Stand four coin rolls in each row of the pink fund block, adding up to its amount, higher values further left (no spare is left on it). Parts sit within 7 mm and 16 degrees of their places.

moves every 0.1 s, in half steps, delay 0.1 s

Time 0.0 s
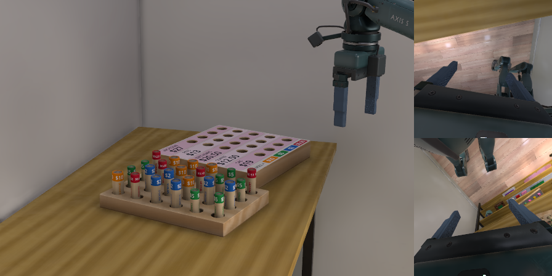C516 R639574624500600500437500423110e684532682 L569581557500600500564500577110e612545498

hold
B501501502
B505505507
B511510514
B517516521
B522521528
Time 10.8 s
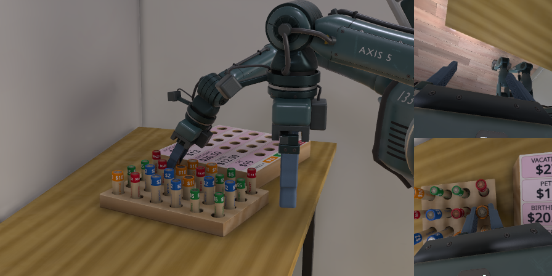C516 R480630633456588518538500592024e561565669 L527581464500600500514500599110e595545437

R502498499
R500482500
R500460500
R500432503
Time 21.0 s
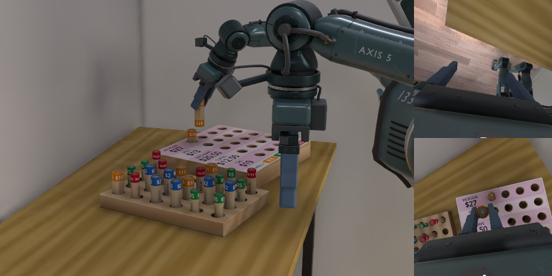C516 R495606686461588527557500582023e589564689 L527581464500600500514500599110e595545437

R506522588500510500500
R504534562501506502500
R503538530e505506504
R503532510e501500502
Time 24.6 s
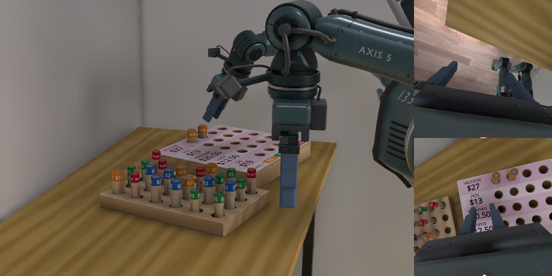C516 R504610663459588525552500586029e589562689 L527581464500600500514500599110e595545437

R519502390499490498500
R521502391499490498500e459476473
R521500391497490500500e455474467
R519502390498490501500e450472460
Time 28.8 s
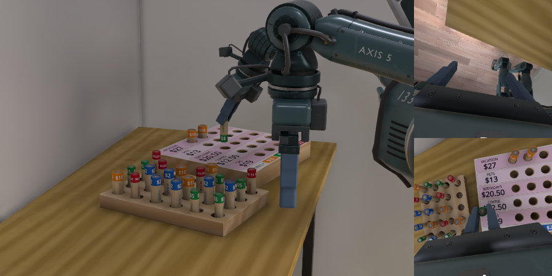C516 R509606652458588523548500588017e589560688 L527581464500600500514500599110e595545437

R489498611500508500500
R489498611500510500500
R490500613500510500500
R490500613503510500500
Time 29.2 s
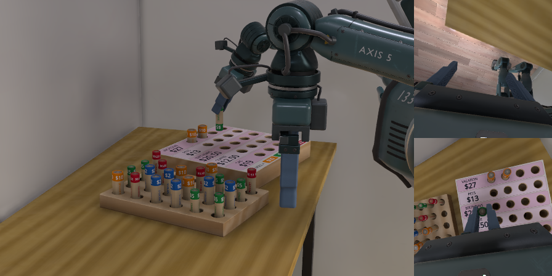C516 R507606676460588525553500585017e597565692 L527581464500600500514500599110e595545437

R490498613503510500500
R488500610501508502500e511506504
R489504611500508500500e504504502
R491510607500508500500e497502500
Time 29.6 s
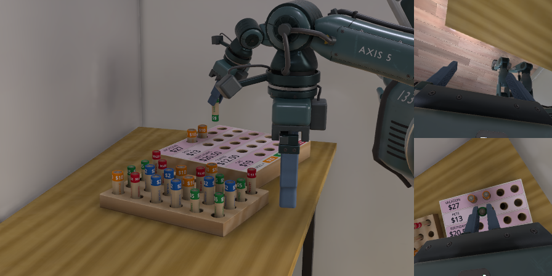C516 R505607699462588528559500581017e599567693 L527581464500600500514500599110e595545437

R492524589501508502500
R493532563503506500500
R497536535
R497530510
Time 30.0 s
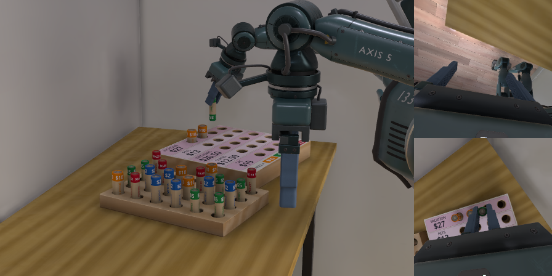C516 R503613714463588530562499579017e598569693 L527581464500600500514500599110e595545437

R500518500
hold
hold
hold
R502514499
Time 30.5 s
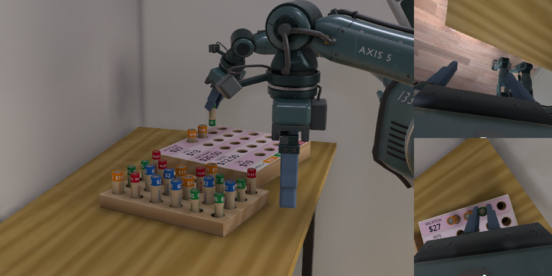C516 R503615714463588530562499578017e598570693 L527581464500600500514500599110e595545437

R502528499
R502536499
R500536500
R500542500
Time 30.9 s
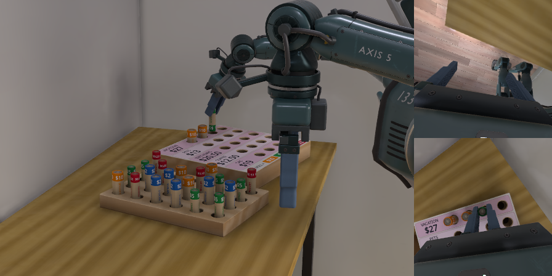C516 R504620714463588530562499578017e599571693 L527581464500600500514500599110e595545437

R502546499
R502540499
R500526500
R500512500
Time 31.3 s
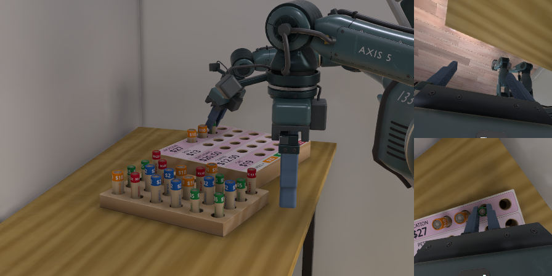C516 R504629714463588530562499578017e598573694 L527581464500600500514500599110e595545437

hold
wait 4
R501500502
hold
hold
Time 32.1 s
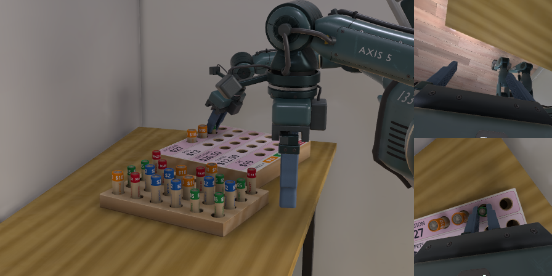C516 R504631714463588530562499578017e598574694 L527581464500600500514500599110e595545437

hold
R498500501500500500512
hold
hold
hold
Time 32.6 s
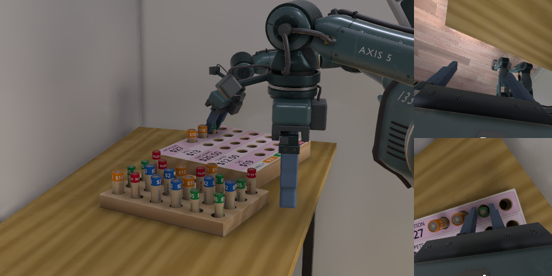C516 R504631714463588530562499578029e598574694 L527581464500600500514500599110e595545437

R502490499
R500470500
R497446492e503478498
R491430474500498500500
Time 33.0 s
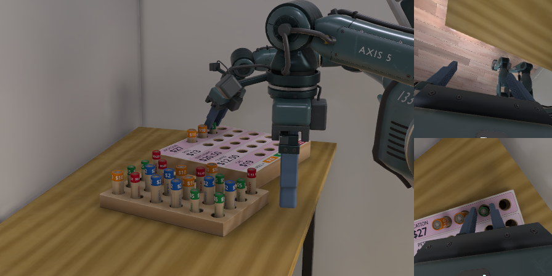C516 R504627714463588530562499578029e598573694 L527581464500600500514500599110e595545437

R481430449500496500500
R471446422500494500500
R465462401500492500504
R462474391500492500500
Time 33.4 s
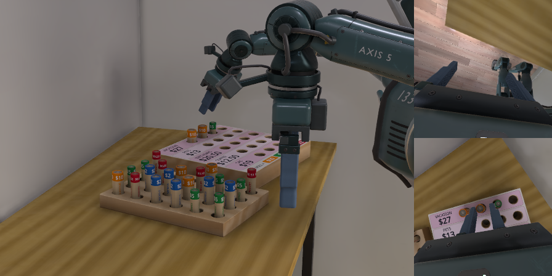C516 R498613698461588528559500581033e594567691 L527581464500600500514500599110e595545437

R462486391500492500500e452474476
R461492392498492501500e448472471
R462496391498492501500
R461500389497492500500
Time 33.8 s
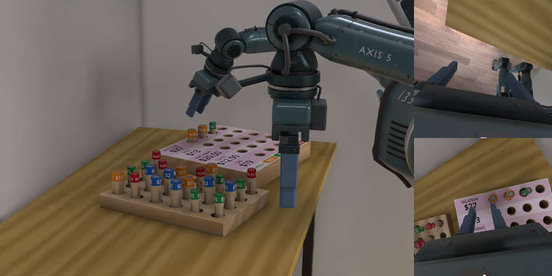C516 R490611676459588526554500584033e583562686 L527581464500600500514500599110e595545437

R461500389499490498500
R462500391500490500500
R462500391500492500500e441482449
R461500389498492501500e438482442
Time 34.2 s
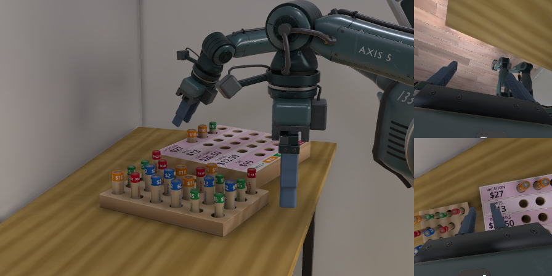C516 R482611652459588523549500587033e570559676 L527581464500600500514500599110e595545437

R461500389498490501500e440486438
R462500391500490500500
R462504391500492500500
R462508391500492500500
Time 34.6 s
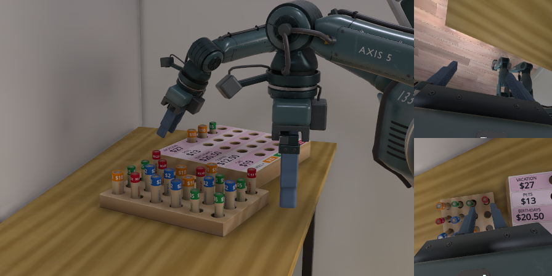C516 R475611632457588521543500590033e560557666 L527581464500600500514500599110e595545437

R466518403500492500500
R474528422498494501500e465510444
R483536450498496501500
R491534479
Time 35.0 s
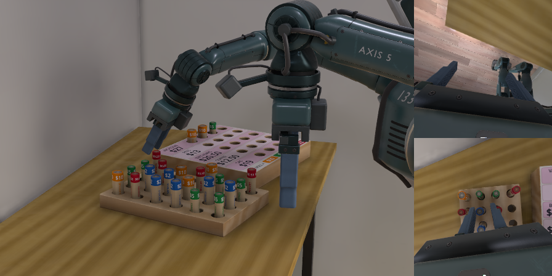C516 R468616612456588519539500592033e549560650 L527581464500600500514500599110e595545437

R499526496
R501512502
hold
R500500500
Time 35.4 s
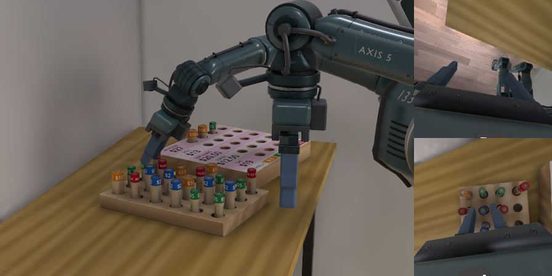C516 R468619612456588518539500592033e549561650 L527581464500600500514500599110e595545437

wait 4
R502500499
hold
hold
hold
R497516500
R495532496
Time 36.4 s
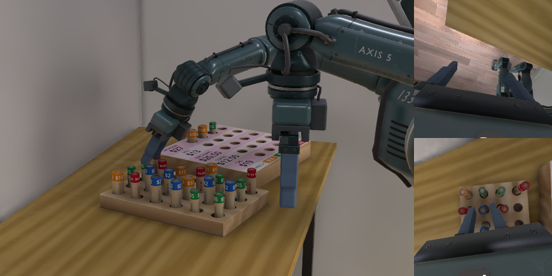C516 R468620612456588518539500592033e548562649 L527581464500600500514500599110e595545437

R496544495
R499540498
R500528500
R500512500
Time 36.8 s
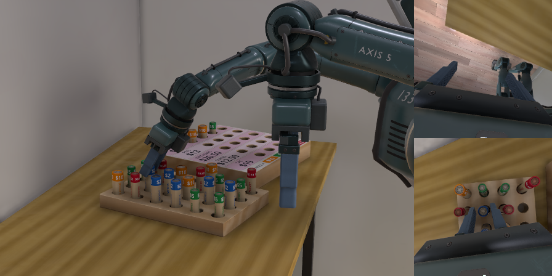C516 R467628611456588518539500592033e547566649 L527581464500600500514500599110e595545437

R500504500
hold
hold
R500500500500500500467
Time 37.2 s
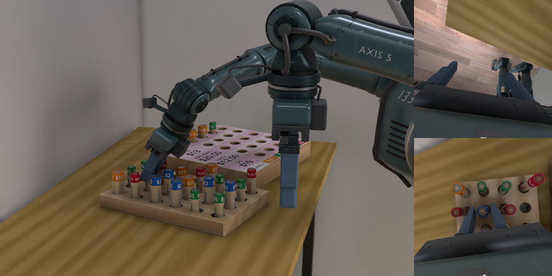C516 R467629611456588518539500592033e547566649 L527581464500600500514500599110e595545437

hold
hold
hold
R500496500
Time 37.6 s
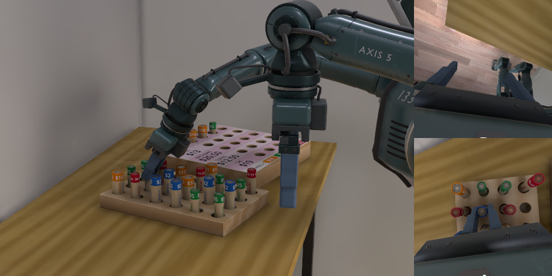C516 R467629611456588518539500592021e547566649 L527581464500600500514500599110e595545437

R500480500
R498456501e507474500
R498432501
R501414502
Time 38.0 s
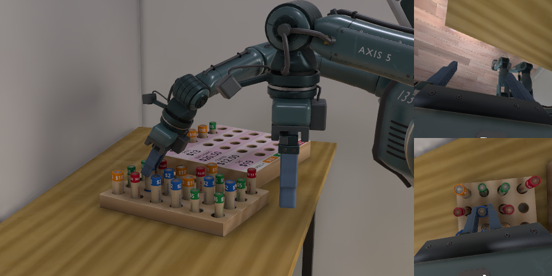C516 R467625611456588518539500592020e548564649 L527581464500600500514500599110e595545437

R504404509
R508402524501502502500
R520432553500504500500e529466535
R530466583500506500500e540480560
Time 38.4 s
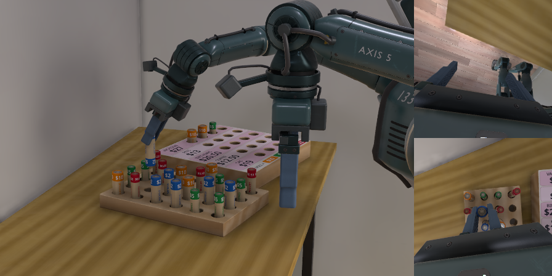C516 R469604615456588519539500592020e552554652 L527581464500600500514500599110e595545437

R536492601500506500500e548494574
R539498604500506500500e551502574
R539500601500508500500e555504569
R539498601500508500500
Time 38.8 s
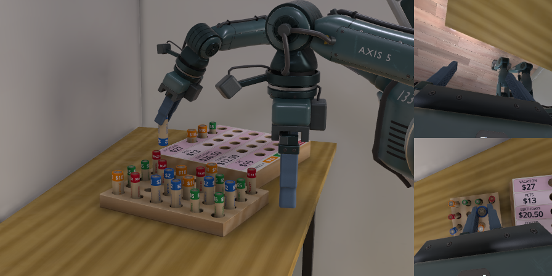C516 R476602635457588520543501590020e563554668 L527581464500600500514500599110e595545437

R537498602502508499500
R537498602502508499500
R539500604502508499500
R540500603500506500500e561514547
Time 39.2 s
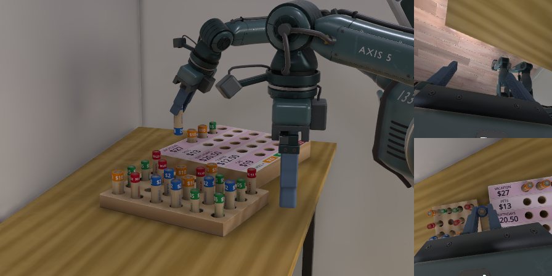C516 R484602657458588523549500587020e575558680 L527581464500600500514500599110e595545437

R539498601500506500500e560510540
R539498601500508500500
R539500601500508500500
R539498601500508500500
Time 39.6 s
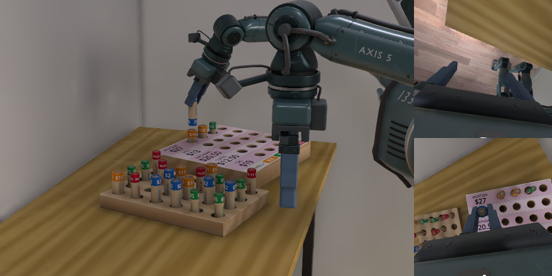C516 R493602678459588525553500585020e587561688 L527581464500600500514500599110e595545437

R540496603502508499500
R539498604502508499500
R537500602501506502500
R539502601501506502500e541514514
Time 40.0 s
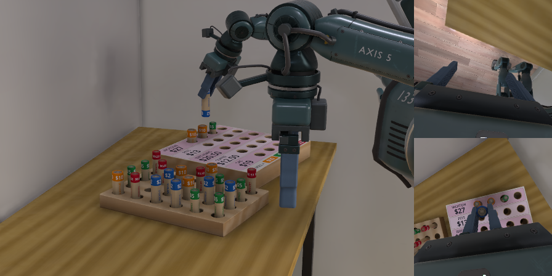C516 R501602700461588527557500582020e597566692 L527581464500600500514500599110e595545437

R539508601500508500500
R537518595500508500500
R528536574502506499500
R519544548
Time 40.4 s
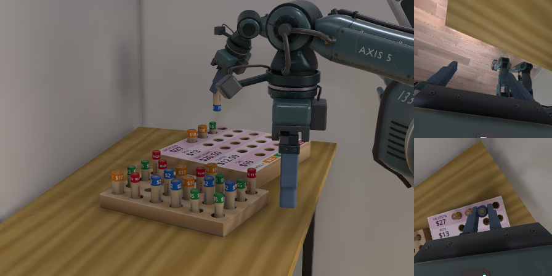C516 R509605720462588529561501579020e603570694 L527581464500600500514500599110e595545437

R510540523
R503532508
R500518500
hold
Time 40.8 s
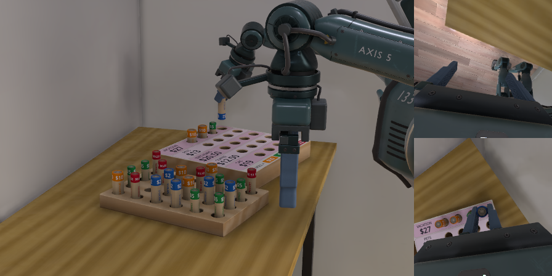C516 R510614725463588530562500579020e604572695 L527581464500600500514500599110e595545437

R502498499
hold
R500500500
R500512500
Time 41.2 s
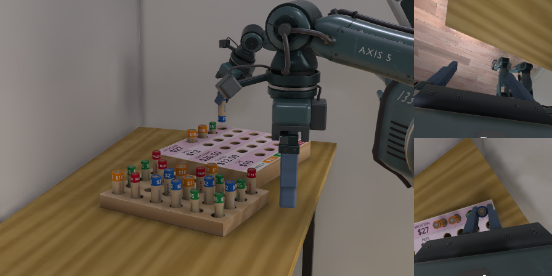C516 R511614725463588530562500579020e604572695 L527581464500600500514500599110e595545437

R502526499
R504534499
R502534499
R500540500
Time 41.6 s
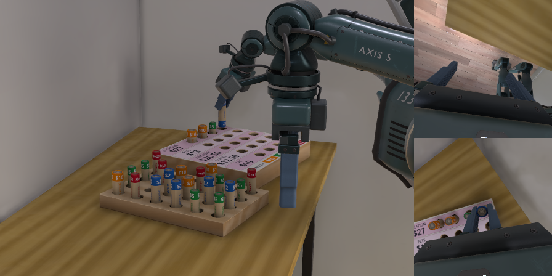C516 R511618725463588530562500579020e605573695 L527581464500600500514500599110e595545437

R500546500
R502540499
R502526499
R500510500
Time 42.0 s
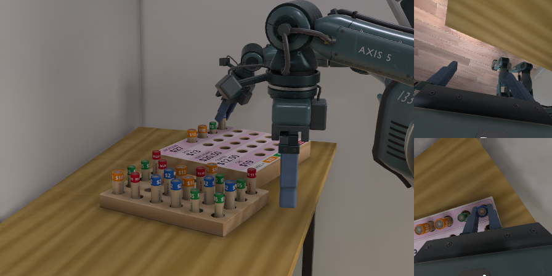C516 R511628725463588530562500579020e605575695 L527581464500600500514500599110e595545437

R500502500
hold
hold
R500500500500500500512
hold
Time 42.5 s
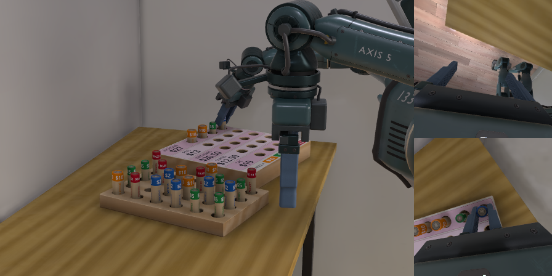C516 R511629725463588530562500579020e605576695 L527581464500600500514500599110e595545437

hold
hold
R500490500e502490499
R500470500
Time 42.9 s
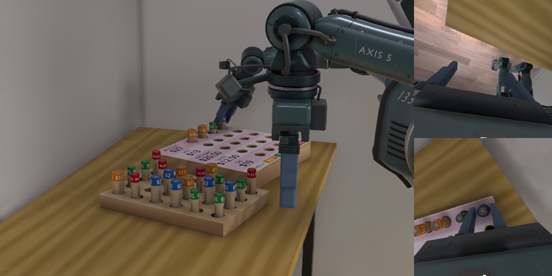C516 R511629725463588530562500579032e605576695 L527581464500600500514500599110e595545437

R498446491
R499432476
R495432451500496500500
R492446420500494500500
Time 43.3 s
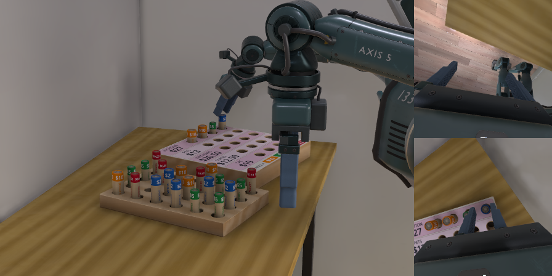C516 R511619722463588530562500579032e605573695 L527581464500600500514500599110e595545437

R491466399500492500503
R489480390498492501500
R489490386498492501500e484484495
R490498387499492498500e477478493
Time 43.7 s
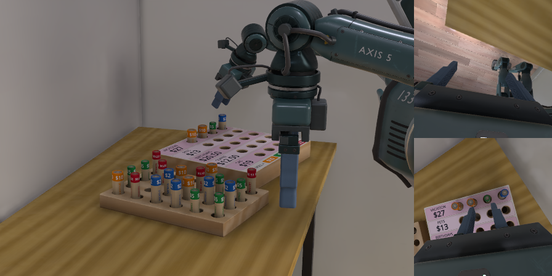C516 R509611703460588528558500582035e605571695 L527581464500600500514500599110e595545437

R490500387499490498500e470478490
R490502387500490500500
R490500387498490501500
R490500387498492501500
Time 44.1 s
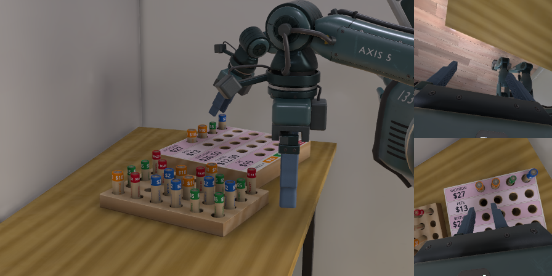C516 R506610677459587525552500586035e597566692 L527581464500600500514500599110e595545437

R490502384499492498500e446472475
R489500386499490498500e441468469
R489500386500490500500e442468466
R491500386498492501500
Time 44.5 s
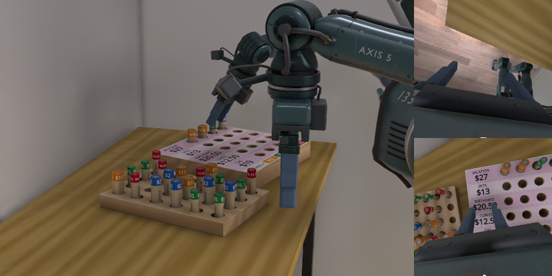C516 R505610656458588523547500588035e588562688 L527581464500600500514500599110e595545437

R491504386498492501500
R490508387499490498500
R491518399499492498500
R494528422498494501500e452492456
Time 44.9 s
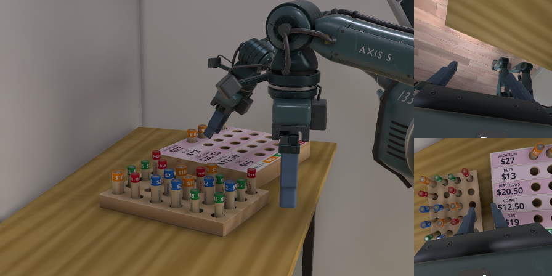C516 R502611629456588520540500591035e571556676 L527581464500600500514500599110e595545437

R496536448498496501500
R497534477
R499526496
hold
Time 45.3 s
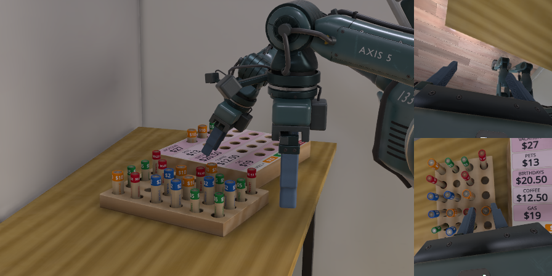C516 R501618620456588518539500592035e566557672 L527581464500600500514500599110e595545437

hold
R500500500
hold
R501510502
R502530503
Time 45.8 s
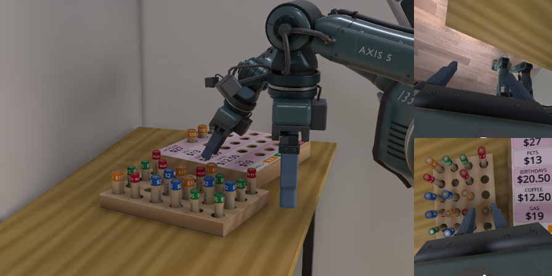C516 R501619620456588518539501592035e566558672 L527581464500600500514500599110e595545437

R504544502
R503550500
R501540502
R500524500
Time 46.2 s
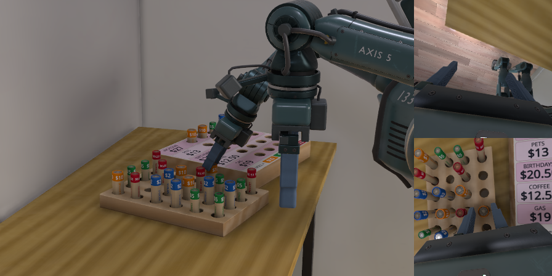C516 R502628621456588518539500592035e564562672 L527581464500600500514500599110e595545437

R500510500
hold
hold
R500500500500498500464
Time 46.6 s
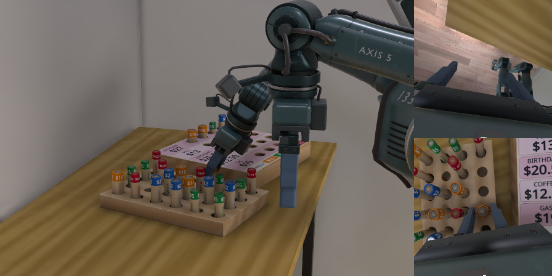C516 R502630621456588518539501592035e564563672 L527581464500600500514500599110e595545437

hold
R500500500500500500500
hold
R500496500
